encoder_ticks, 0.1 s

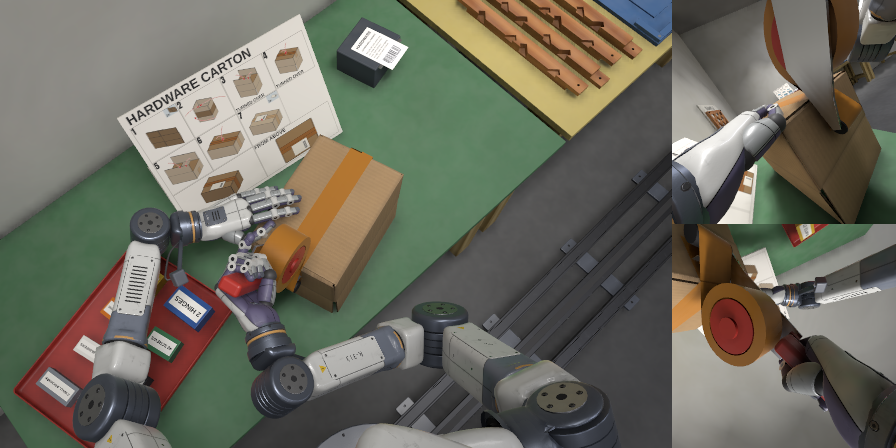R joints 35 -1 -71 118 -50 -97 -66, 483 28 1169, 78 -55 28, 62 64 -45, 0, tips 27 75 92, 22 76 124, 7 32 71, -9 30 68, -22 21 64. L joints 55 19 -60 49 130 -70 -87, 588 7 940, -15 -57 -81, -1 82 -58, 29, tips 41 -98 68, 25 -137 104, 2 -147 108, -14 -140 102, -38 -114 95. Torso joints 781. Base. Camera 142 43 2030, 35 -14 -93, -39 -92 0
2449,2034,1239,3386,1475,949,1297,0,27,75,92,22,76,124,7,32,71,-9,30,68,-22,21,64,2672,2260,1360,2605,3523,1248,1061,29,41,-98,68,25,-137,104,2,-147,108,-14,-140,102,-38,-114,95,781,0,0,2048

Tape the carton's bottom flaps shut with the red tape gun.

2471,2027,1220,3372,1471,931,1291,0,27,87,78,22,63,123,7,32,70,-9,31,65,-22,20,58,2667,2250,1356,2580,3516,1245,1047,27,42,-97,69,25,-137,104,3,-142,112,-16,-132,110,-38,-114,95,780,0,0,2048
